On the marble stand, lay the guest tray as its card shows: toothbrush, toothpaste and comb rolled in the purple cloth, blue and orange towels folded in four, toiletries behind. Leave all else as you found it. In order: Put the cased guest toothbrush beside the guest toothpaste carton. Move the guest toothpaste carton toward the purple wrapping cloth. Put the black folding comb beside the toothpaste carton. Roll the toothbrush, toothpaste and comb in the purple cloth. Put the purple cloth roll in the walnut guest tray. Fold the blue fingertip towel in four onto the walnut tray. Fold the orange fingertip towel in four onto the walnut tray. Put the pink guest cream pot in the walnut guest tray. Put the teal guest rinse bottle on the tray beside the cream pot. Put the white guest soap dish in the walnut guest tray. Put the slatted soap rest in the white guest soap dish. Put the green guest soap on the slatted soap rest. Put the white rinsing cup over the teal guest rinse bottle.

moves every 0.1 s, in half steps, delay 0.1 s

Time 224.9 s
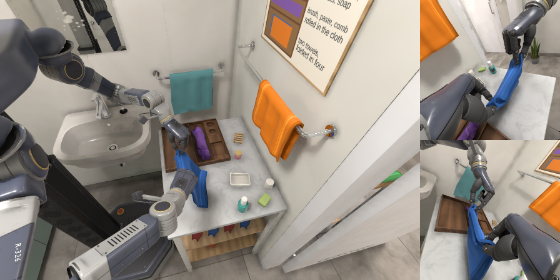C547 R476660348499592539532463587000t516537625i520553626m507545563r490543556l478542550e431595244 L468660385498596473408509537000t514462623i517444625m507455563r490457556l478458551e389640457

R531446516493516516500 L529448517493472511500
R527450514494516515500 L527450517493474511500e545476508
R523456512494516512500e532440520 L523456515495476509500e542476510
R518466509496514511500 L517464512495482507500
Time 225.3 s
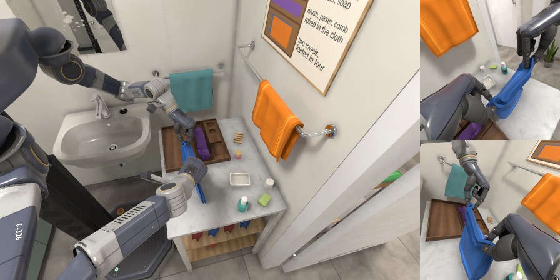C547 R483649351493593535546472584000t516537625i520553626m507545563r490543556l478542550e440579249 L475650388496595468402502518000t513462623i517444625m507455563r490457556l478458551e398636458

R511474507498510510500 L510474510495488504500
R505486503 L504486505498494501500
R501494502500502500500
R497498500
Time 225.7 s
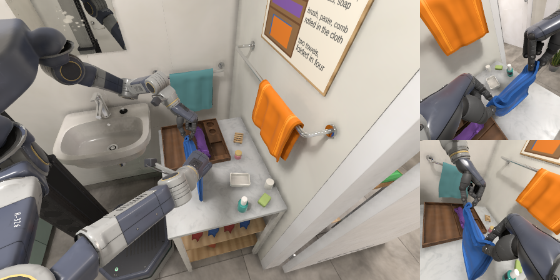C547 R484646352491593535551475582000t516537625i520553626m507545563r490543556l478542550e442574251 L476646389496594466401500512000t513462623i517444625m507455563r490457556l478458551e401634458

hold
hold
hold
hold
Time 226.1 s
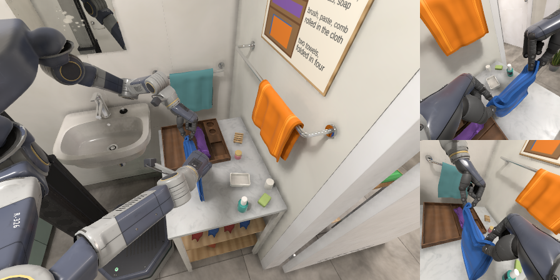C547 R484646352491593535551474582000t516537625i520553626m507545563r490543556l478542550e442574251 L476646389496594466401500512000t513462623i517444625m507455563r490457556l478458551e401634458

hold
hold
hold
hold
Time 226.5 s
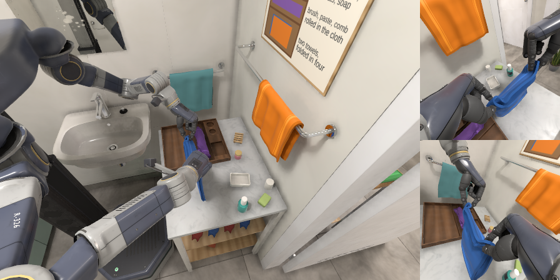C547 R484646352491593535551474582000t516537625i520553626m507545563r490543556l478542550e442574251 L476646389496594466401500512000t513462623i517444625m507455563r490457556l478458551e401635458

hold
hold
hold
hold
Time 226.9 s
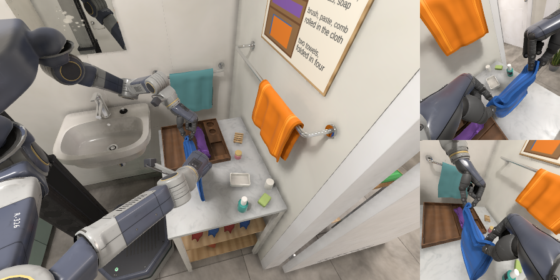C547 R484646352491593535551474582000t516537625i520553626m507545563r490543556l478542550e442574251 L476646389496594466401500512000t513462623i517444625m507455563r490457556l478458551e401635458

hold
hold
hold
hold
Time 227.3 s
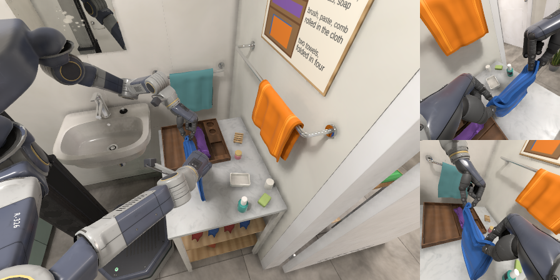C547 R484646352491593535551474582000t516537625i520553626m507545563r490543556l478542550e442574251 L476646389496594466401500512000t513462623i517444625m507455563r490457556l478458551e401635458

hold
hold
hold
hold
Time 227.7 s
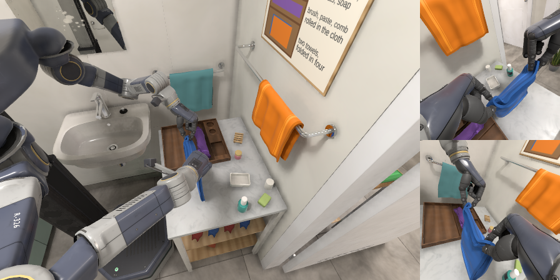C547 R484646352491593535551474582000t516537625i520553626m507545563r490543556l478542550e442574251 L476646389496594466401500512000t513462623i517444625m507455563r490457556l478458551e401635458

hold
hold
Re500514500
Re494528492
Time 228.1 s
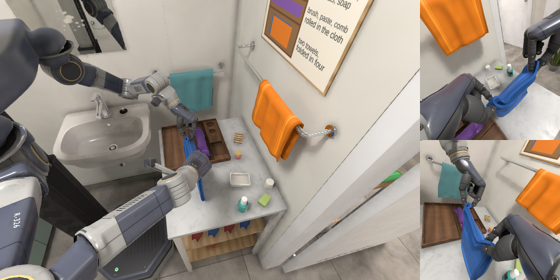C547 R484646352491593535551475582000t516537625i520553626m507545563r490543556l478542550e442575250 L476646389496594466401500512000t513462623i517444625m507455563r490457556l478458551e401635458

Re491544492
Re487548490 Le503502500
Re485556491
Re485558494
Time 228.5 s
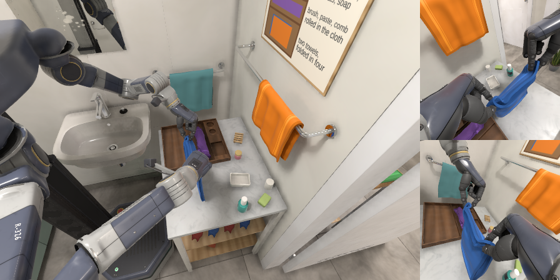C547 R484646352491593535551474582000t516537625i520553626m507545563r490543556l478542550e439585248 L476646389496594466401500512000t513462623i517444625m507455563r490457556l478458551e401635458

Re485562497
Re481574502
Re479576506
Re479578512
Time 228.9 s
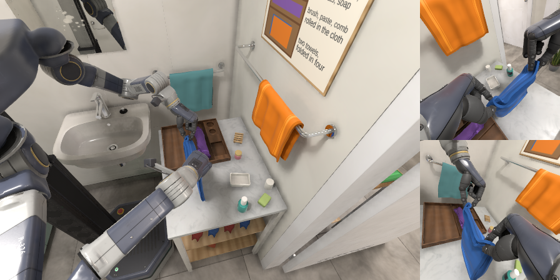C547 R484646352491593535551474582000t516537625i520553626m507545563r490543556l478542550e434600248 L476646389496594466401500512000t513462623i517444625m507455563r490457556l478458551e401634458

Re481578518
Re482578525
Re481576531
R498496507498502501500e493550526 L496496508500498500500
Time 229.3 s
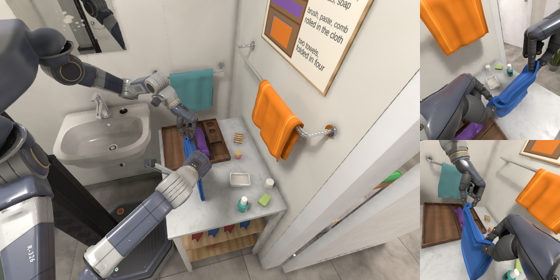C547 R484646352491593535551474582000t516537625i520553626m507545563r490543556l478542550e429618252 L476646389496594466401500512000t513462623i517444625m507455563r490457556l478458551e401635458

R495494517497506503500 L495494517500496500500
R494492528498512504500 L494492528500494500500
R493488536497516505500 L492490538498494501500
R491488543496518508500 L490488544497492500500
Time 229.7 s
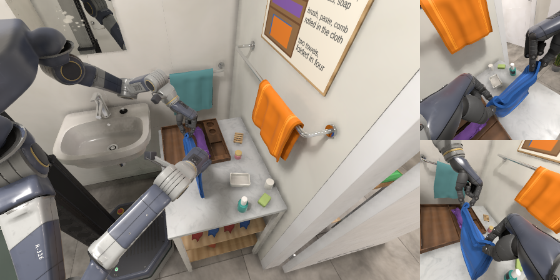C547 R484645357490594534558478578000t515537625i520553626m507545563r490543556l478542550e433618255 L476645394497594466400500508000t513462623i517444625m507455563r490457556l478458551e398635459

R491488549495520509500 L490486552497490500500
R490488552495522509500 L490488554500492500500e471496515
R490488552496522508500 L490490552500492500500e471496515
R490490552499520508500 L490492552498492501500e472500513
